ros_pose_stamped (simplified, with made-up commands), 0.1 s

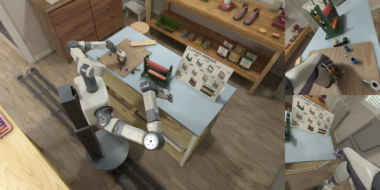R 462 -192 1151, 0 0 -100, 99 -17 0, 96, tips 15 -12 123, 21 106 124, 4 106 125, -13 107 122, -28 104 102. L 394 520 872, 0 -1 -100, -91 42 0, 25, tips 15 -27 124, 21 -67 125, 4 -66 126, -13 -62 121, -28 -63 109. Base. Camera 55 -871 2293, 21 54 -81, 93 -37 0
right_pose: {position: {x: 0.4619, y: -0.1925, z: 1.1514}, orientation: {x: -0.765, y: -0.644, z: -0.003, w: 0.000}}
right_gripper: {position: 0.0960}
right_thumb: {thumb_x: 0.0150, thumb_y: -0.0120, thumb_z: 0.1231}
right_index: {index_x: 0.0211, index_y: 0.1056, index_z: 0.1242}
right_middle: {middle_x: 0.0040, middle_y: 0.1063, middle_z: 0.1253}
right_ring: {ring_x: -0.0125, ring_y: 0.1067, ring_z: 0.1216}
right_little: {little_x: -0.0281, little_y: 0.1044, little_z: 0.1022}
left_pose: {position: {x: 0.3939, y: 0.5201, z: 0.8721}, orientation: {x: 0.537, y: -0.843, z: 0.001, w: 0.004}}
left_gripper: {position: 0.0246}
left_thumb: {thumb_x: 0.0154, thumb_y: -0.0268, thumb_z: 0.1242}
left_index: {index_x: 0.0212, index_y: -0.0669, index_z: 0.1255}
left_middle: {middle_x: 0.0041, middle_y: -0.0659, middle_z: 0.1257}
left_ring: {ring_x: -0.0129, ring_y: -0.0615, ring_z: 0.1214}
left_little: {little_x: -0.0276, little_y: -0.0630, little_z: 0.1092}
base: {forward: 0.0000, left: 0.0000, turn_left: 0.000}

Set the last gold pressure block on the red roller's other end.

right_pose: {position: {x: 0.4618, y: -0.1926, z: 1.1514}, orientation: {x: -0.765, y: -0.644, z: -0.003, w: 0.000}}
left_pose: {position: {x: 0.3939, y: 0.5201, z: 0.8727}, orientation: {x: 0.537, y: -0.843, z: 0.001, w: 0.003}}
left_gripper: {position: 0.0086}
left_thumb: {thumb_x: 0.0164, thumb_y: -0.0447, thumb_z: 0.1192}
left_index: {index_x: 0.0202, index_y: -0.0584, index_z: 0.1230}
left_middle: {middle_x: 0.0042, middle_y: -0.0605, middle_z: 0.1240}
left_ring: {ring_x: -0.0129, ring_y: -0.0614, ring_z: 0.1214}
left_little: {little_x: -0.0275, little_y: -0.0630, little_z: 0.1092}
base: {forward: 0.0000, left: 0.0001, turn_left: 0.000}
